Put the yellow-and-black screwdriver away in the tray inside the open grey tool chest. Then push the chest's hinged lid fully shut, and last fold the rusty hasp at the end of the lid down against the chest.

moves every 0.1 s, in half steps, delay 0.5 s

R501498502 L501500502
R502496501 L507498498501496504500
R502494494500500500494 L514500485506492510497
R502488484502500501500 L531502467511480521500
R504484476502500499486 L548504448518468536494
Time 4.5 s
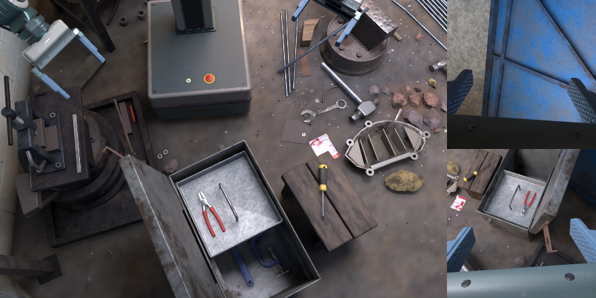C570 R413698368555573460440502420110e368678478 L550692396444507417583508445110e578658527

R508476469504502499500 L565508438523458547500
R510470463507502498477 L577510435527452556497
R510462455507502498500 L581514440527448563500
R510456447509502498489 L580518444526446567497
R511452443509502496500 L579524450526446569500
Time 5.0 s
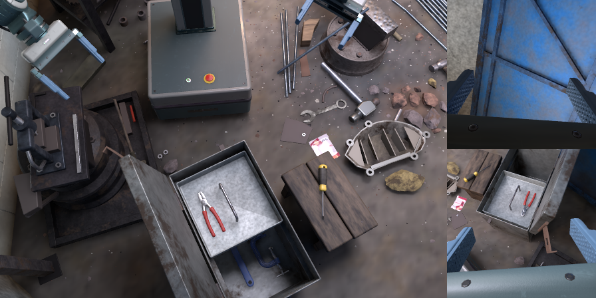C570 R413697367555573460440502420110e369678477 L552692392449507414586516451104e578659526

R512450439509502496490 L577528456524448568497
R512450437509502496500 L574532461521448570500
R513448435509502496490 L569536466521450570500
R512448437509502498500 L560538474519450569500
R512450439509502498500 L554540481515452568500
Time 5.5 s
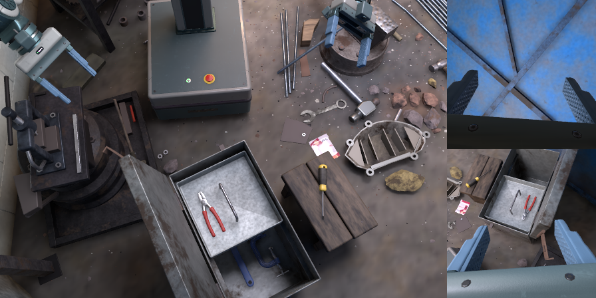C570 R415689356556574464439508422075e373677461 L570696378483509402577563493098e573665519

R511452441509502498489 L551542488514452566495
R511452441509502496500 L546546491514450568500
R512450439509502496490 L537548491513450569497
R512450437511502497500 L529552493513448571500
R511448435511502499489 L522552495513448571497
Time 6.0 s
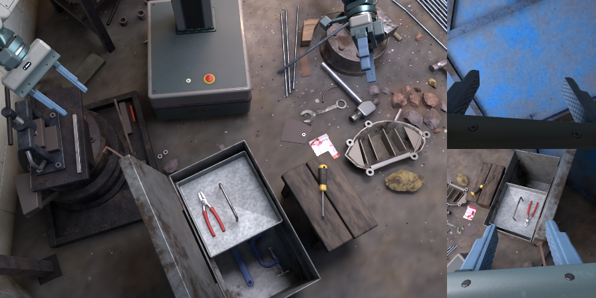C570 R417680343557575468438515423055e377673446 L582702370509521403538590523095e570669512

R513448435509504498500 L513554499513446569500
R512448437509504496490 L506554502513446569497
R512450439509504496500 L497554503514446568500
R509452440509502496495 L486552505514446568497
R510456447507502498500 L478550507514446566500
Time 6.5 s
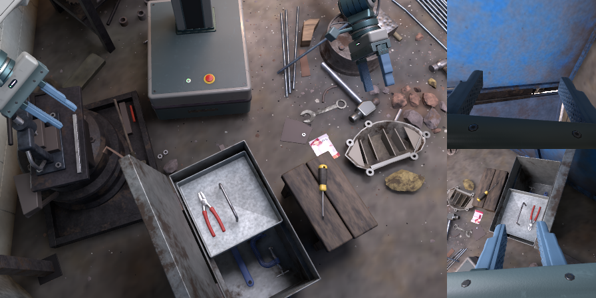C570 R419670330559576473437522425024e382666429 L591713367528540413479591535084e566672505

R510462455507502498494 L471550509515446564500
R509468465 L466544510516448560500
R507474475504500499500 L469536508514454551497
R505482483 L473526508511466538500
R503488490 L482514506506480524500
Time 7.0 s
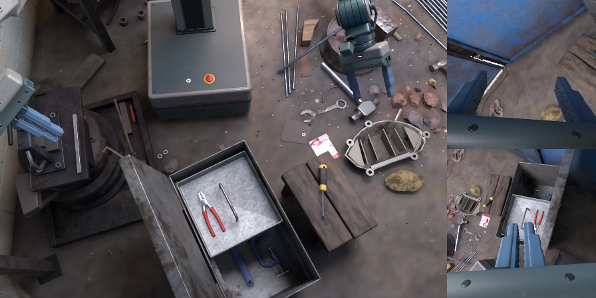C570 R421659314561576478437529429005e387652411 L590725367533565432422560520078e560675494

L493506504503490513500
hold
hold
R503496503500502500500
hold
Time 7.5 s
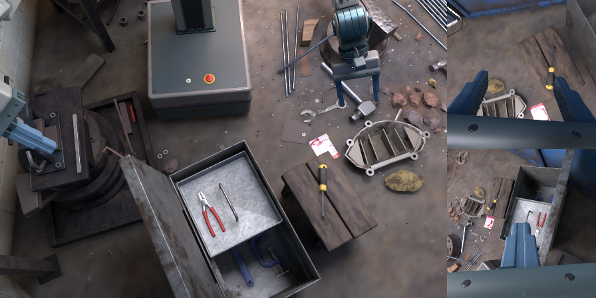C570 R422654308561577480437532430000e389645405 L584732368526580447404530497075e557676488

hold
hold
hold
R503496505
R502496507 L503498503
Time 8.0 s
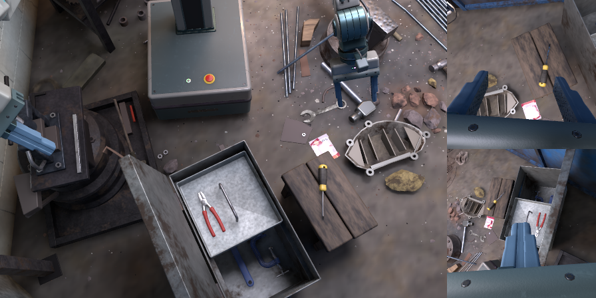C570 R422654308561577480436532430000e389645404 L583733369525582448404526495075e557676487

hold
R503496505
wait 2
R501500502 L501500502
R501506502e500500494 L501506502e494510490
R501516502e500512494 L501518502e494520490
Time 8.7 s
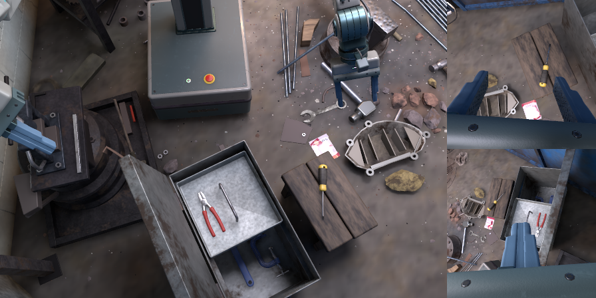C570 R423654308561577480436532430000e389645405 L584733369525582448404526495075e557676487

R503528503e500524494 L501530502e494534490
R503540503e500536494 L501542502e494544490
R503552503e501544496 L501554502e492552490
R501562502e501550498 L501564502e490556489
R501562502e501550498 L501564502e490556489
R501556502e499548496 L500558500e492554490
R501548502e500546494 L500550500e494554490
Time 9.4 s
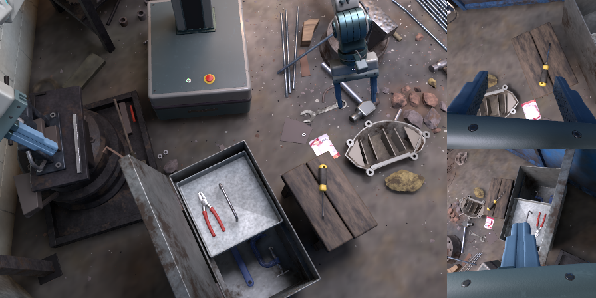C570 R422656308561577480436532430000e389647405 L584735369525582448404526495075e557679487

R501550504e499548496 L501552502e494554490
R501548504e500546494 L501550502e496554491
R503552503e501546496 L501552502e496554491
R503548503e502546494 L501550502e496554491
R503550503e502546494 L501552502e496554491
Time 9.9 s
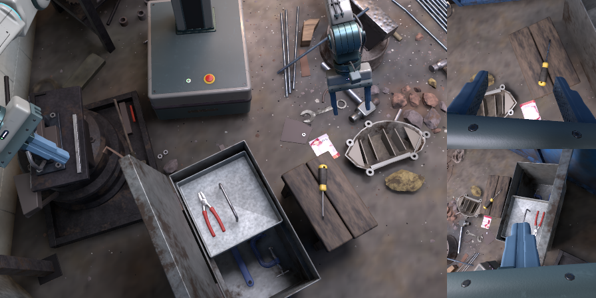C570 R423669308561577480436532430000e389659405 L584748369525582448404526495075e557690487

R501548502e500546494 L501550502e496554491
R501550502e500546494 L501550502e496554491
R501550502e499546496 L502552501e494554490
R501550502e499546496 L502552501e494554490
R501550502e499546496 L500552500e494554490
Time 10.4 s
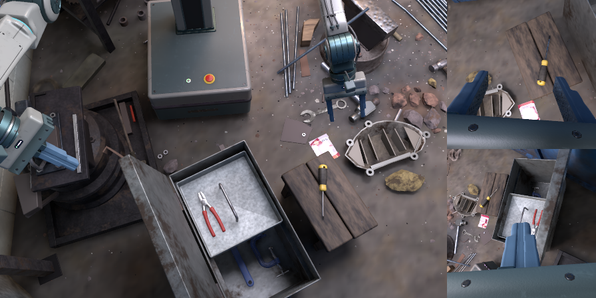C570 R423680308561577480436532430000e389670405 L583759369525582448404526495075e557701487

R501548502e500546494 L499550502e496554493
R501548502e500546494 L499550502e496554493
R501548502e499546496 L501550502e496554493
R501550502e499548496 L501552502e496554493
R501548502e499548496 L501550502e496554493
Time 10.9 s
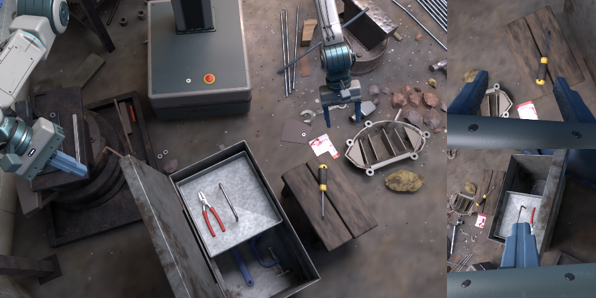C570 R423691308561577480436532430000e389681405 L584770369525582448404526495075e557712487

R501544502e500546494 L501544502e498554493
R501532502e500540492 L502534501e500548494
R501520502e500526494 L502522501e500534494
hold
hold
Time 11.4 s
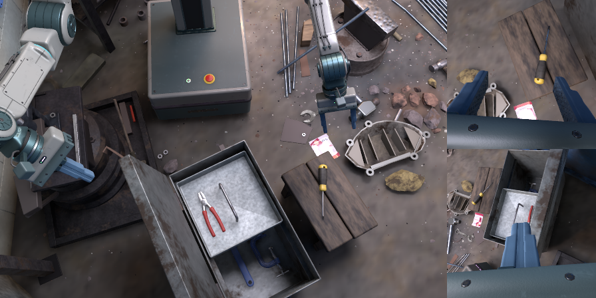C570 R423703308561577480436532430000e389694405 L583783369525582448404526495075e556726487

hold
hold
hold
R503502503 L501502502
R503506503e501502496 L501508502e496508493
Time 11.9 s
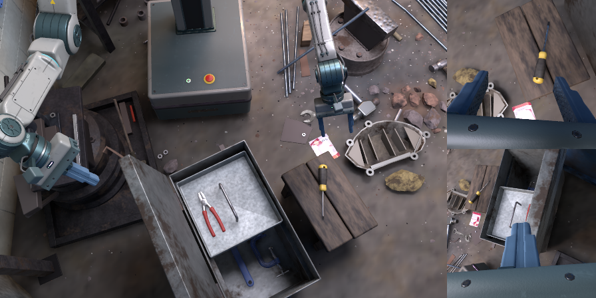C570 R423709308561577480436532430000e389700404 L583788369525582448404526495075e557732487

R503516503e501514496 L501518502e496518493
R501528502e499526496 L500532500e494532492
R501542502e499538496 L500542500e494544492
R501552502e499546498 L500554500e494552492
R501562502e500552500 L501564502e492556492
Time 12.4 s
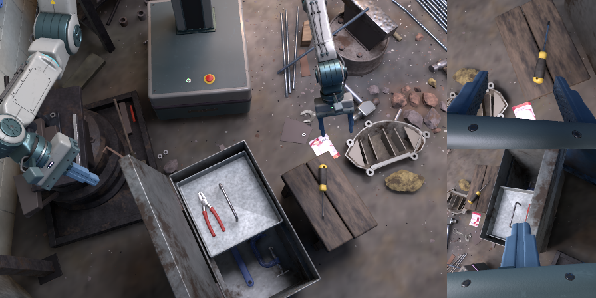C570 R423709308561577480436532430000e389700404 L584788369525582448404526495075e557732487

R501558502e501550498 L501562502e494556492
R501558502e501550498 L502558501e494554492
R501550502e499548496 L500550500e496552493
R501550502e501548496 L500550500e496552493
R501550502e501548496 L499552502e496554493
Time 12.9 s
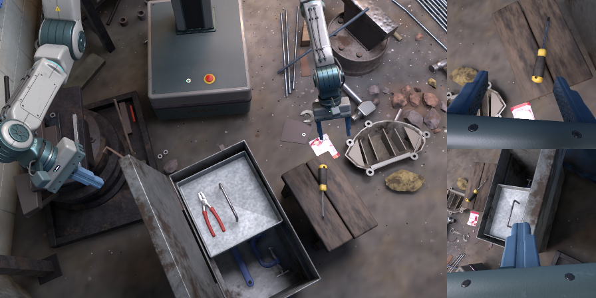C570 R423718309561577480436532430000e389707405 L583797369525582448404526495075e557738487

R501548502e499548496 L501550502e498554493
R501550502e499548496 L501552502e498554493
R501548502e499548496 L502550501e498554493
R501550502e499548496 L502552501e496554493
R501552502e501548496 L500552500e496554493
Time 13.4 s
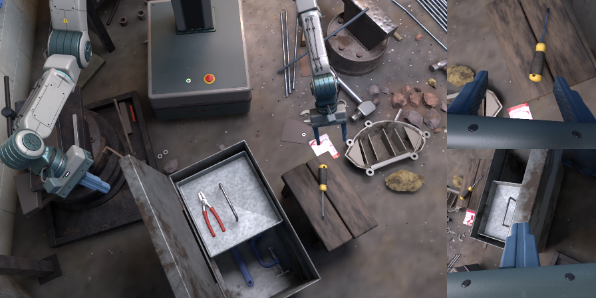C570 R423731309561577480436532430000e389721405 L583810369525582448404526495075e556752487

R501552502e501548496 L499554502e496554493
R501548502e501548496 L499550502e495554495
R501550502e501548496 L501552502e497554495
R501548502e499548496 L502550501e497554495
R501552502e501548496 L502554501e496554493
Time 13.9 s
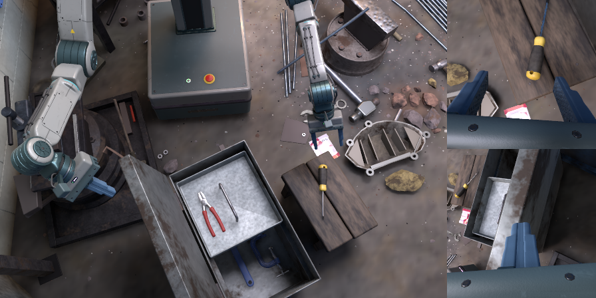C570 R423741309561577480436532430000e389730405 L584820369525582448404526495075e556761487

R502550501e501548496 L500552500e496554493
R502550501e501548496 L499552502e495554495
R501548502e499548496 L499550502e497554495
R501542502e499546496 L501544502e499552496
R499532502e500540494 L502534501e501548496
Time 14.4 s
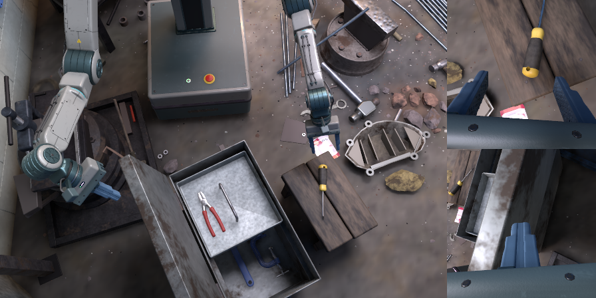C570 R423752309561577480436532430000e389741405 L584831369525582448404526495075e556772487

R499520502e500526494 L502522501e501534496
hold
R501502502
hold
hold
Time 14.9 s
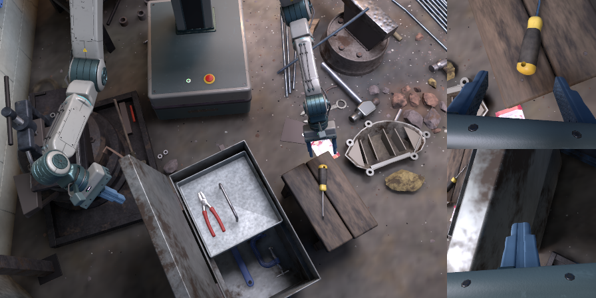C570 R423763309561577480436532430000e389752405 L583842369525582448404526495075e556783487

L502508494505502503500
L504514485510502509497
L506526470519504515500
L508534463526506521500
L508538454529508524500
L508540454530506526497
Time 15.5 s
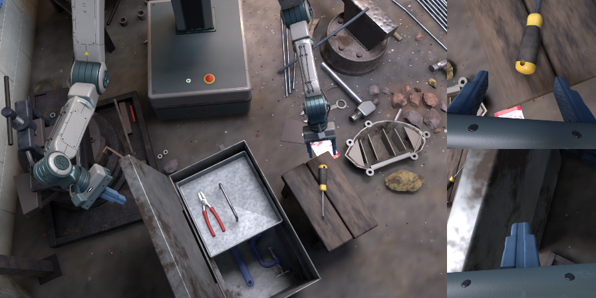C570 R423765309561577480436532430000e389756404 L584844369525582448404526495075e557787486

L508542454528506526500
L507544458525506523493
L503548464517504515500
L499550471508502508496
L498544483
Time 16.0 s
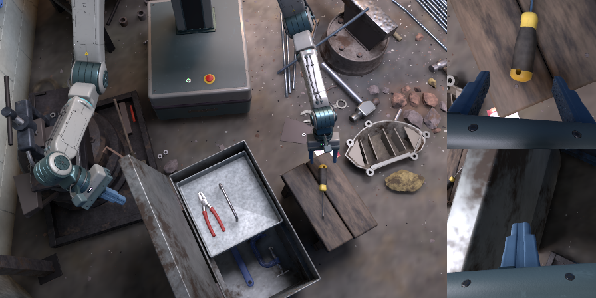C570 R423765309561577480436532430000e389756404 L585850363514590459401516501072e558785473

L498530491
L501516498
L501506498
hold
L500500500500500500460
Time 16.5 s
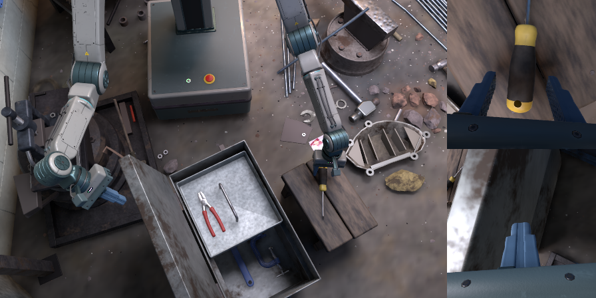C570 R423765309561577480436532430000e389756404 L586860354499597474400500506058e558776449

L499498502500500500460
L499498502500500500460
L499498502500500500460
L499500502500500500467
hold
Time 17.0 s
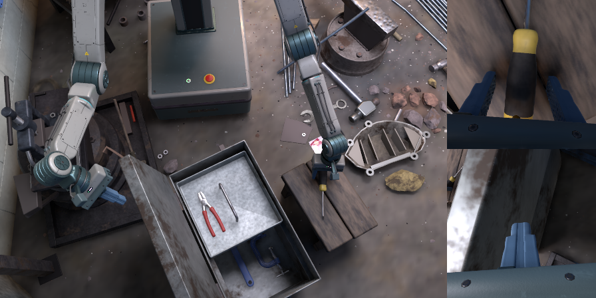C570 R423765309561577480436532430000e389756404 L586864353499597474400500506058e557774445

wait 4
L500500500
hold
hold
hold
L500490500
L496476499
L488448499500498500500
L476424498499496502500
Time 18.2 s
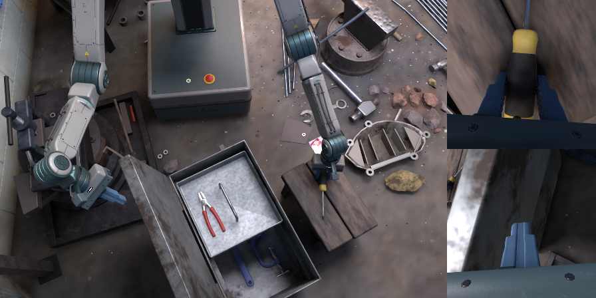C570 R423765309561577480436532430000e389756404 L586864353499597474400500506033e557774445

L460400494499492504500
L446388492499490504500
L437382490499488504500
L431384488498488506500
L421398488500488506500
L409418485500486506500
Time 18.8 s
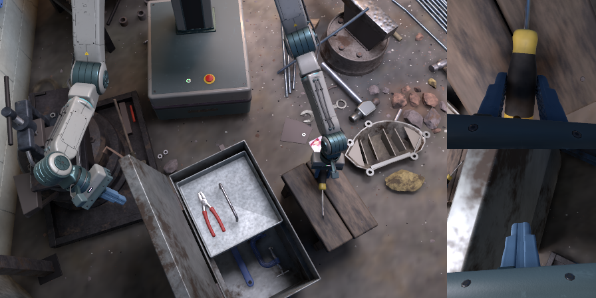C570 R423765309561577480436532430000e389756404 L583855352499597474400500504033e557776449

L391446480500486506500
L379468479498484506500
L370486477498484506500
L365494478498484506500
L363500477498484508500
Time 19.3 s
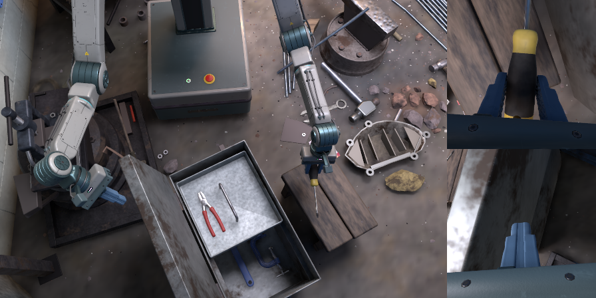C570 R423765309561577480436532430000e389756404 L569832350498597474400497496033e554780454

L363500477498484508500
L363502477498484508500
L363502477498484506500
L371504479498486506500
L383502480498486506500
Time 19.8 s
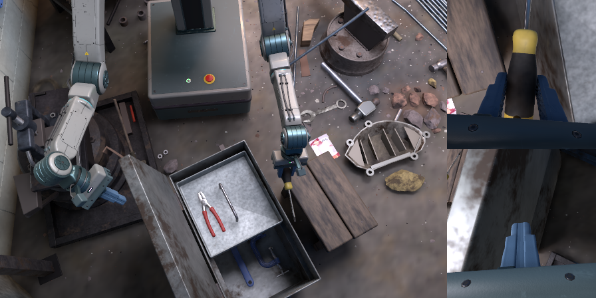C570 R423765309561577480436532430000e389756404 L543827345497596473402493484033e537783450

L411500485
L438500492499494504500
hold
L488498499
hold
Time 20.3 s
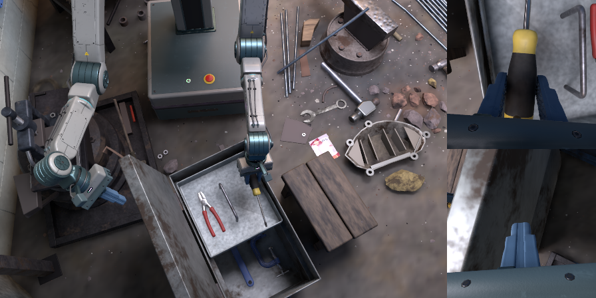C570 R423765309561577480436532430000e389756404 L514828339496596472405488473033e514782446

hold
L501498502
hold
L501506502500498500500
L501522502
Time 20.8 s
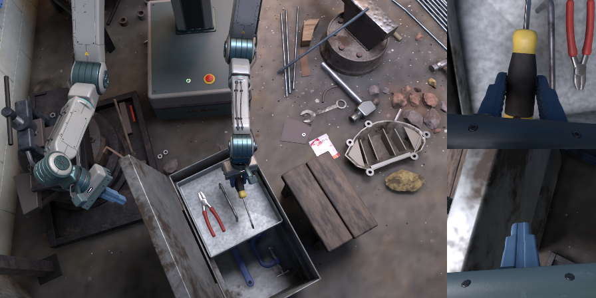C570 R423765309561577480436532430000e389756404 L504828337495596472406486469033e506781444

L501546502
L501572502498500499500
L503588503
L503592503
L504582501
L502566501
L500546500
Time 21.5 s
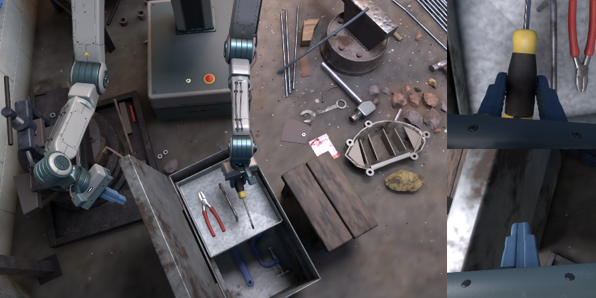C570 R423765309561577480436532430000e389756404 L504831338495596472406486468033e506781444

L499528502
L499516502500500500523
hold
hold
hold
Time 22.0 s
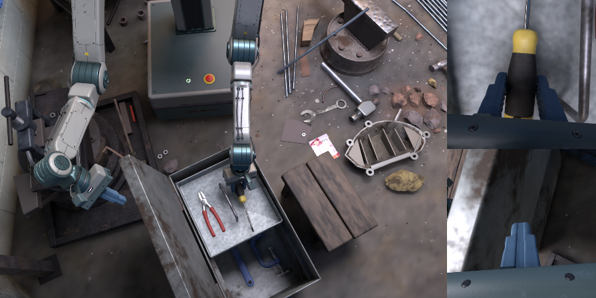C570 R423765309561577480436532430000e389756404 L504850338496596471406486469033e508780443

hold
hold
hold
hold
L501486502
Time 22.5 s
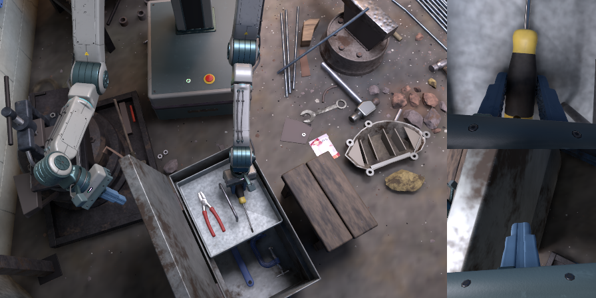C570 R423765309561577480436532430000e389756404 L504854338496596472406486469033e508780442

L501468502
L502434501
L502404501500500500503
L502380499499498504500
L499368498500498508508
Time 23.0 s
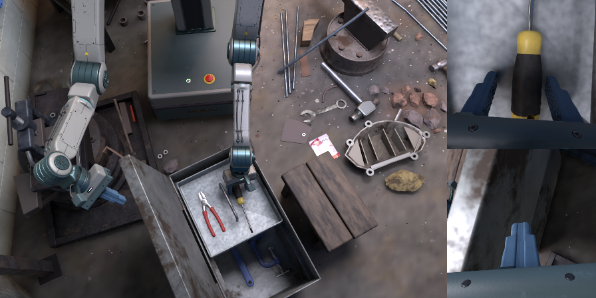C570 R423765309561577480436532430000e389756404 L504853338496596471406486469055e508780442

L490364489502498515500
L480362480505498522507
L474362473505498528500
L471362468506496534506
L467364467505496536500
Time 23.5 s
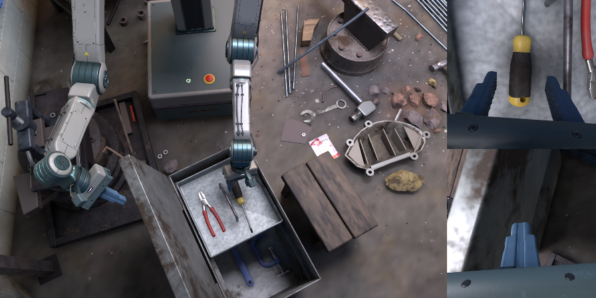C570 R423765309561577480436532430000e389756404 L504834338494596471407485468064e507781444

L464364464505496536504
L458370462504498532500
R503496503 L451374458504498526500
R513496507 L440382453503498519500
R526494513 L431386449503500513500
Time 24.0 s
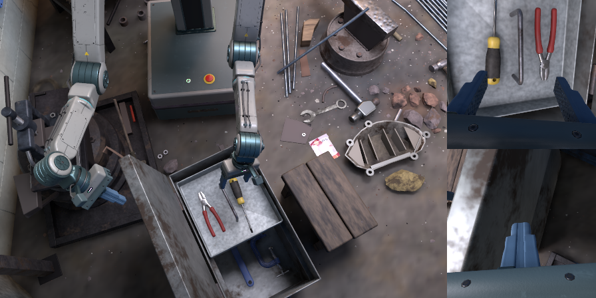C570 R423765309561577480436532430000e389756404 L500808333478594473411470465077e508777437

R544492522500498500500 L425390447501500511500
R559488528 L423392447500500508500
R568484532 L423394447500498508500
R570482535 L423394447500498506500
R570482535 L428400450500500506500
